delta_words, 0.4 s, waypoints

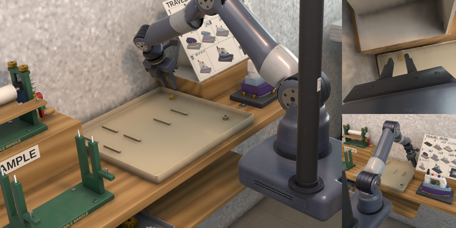R -65 783 1859, 27 90 35, 80 -1 -61, 33. Base. Camera 850, -3 44 90, 100 8 0

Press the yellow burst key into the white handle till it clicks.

R down 14 near 2 ccw 1 tipleft 1 B500500500
